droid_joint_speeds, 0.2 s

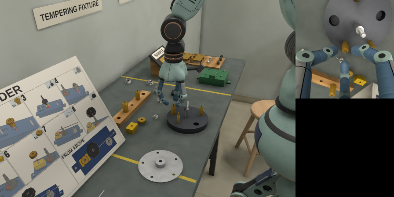R joints -13 14 128 -4 31 -73, 347 84 923, 0 -1 -100, -1 100 -1, 28, tips 0 -22 146, 19 11 146, -19 11 147. Torso joints 276. Base. Camera 78 790 1357, 40 -77 -49, -90 -44 -4

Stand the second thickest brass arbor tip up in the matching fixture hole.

[0.15, -0.08, -0.46, 0.09, 0.53, 0.13, 0.78, 0.000, 0.000, 0.000, 0.000, 0.000, 0.000, 0.000, 0.000, 0.000, 0.000, 0.000, 0.000, 0.00]
